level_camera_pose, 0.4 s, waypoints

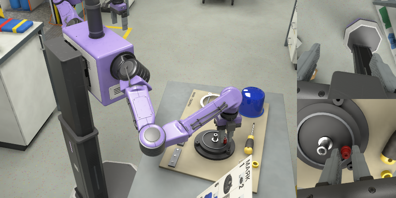R 286 944 947, 2 100 -1, 99 -2 13, 23. L -177 749 1630, 0 100 0, 59 0 -81, 94. Base. Camera 1864, -2 61 79, 100 3 0
R572736487502600499599498513023 L456687657500600500559500419094 B500500500

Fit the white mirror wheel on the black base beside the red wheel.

R572731482502600499600498508023
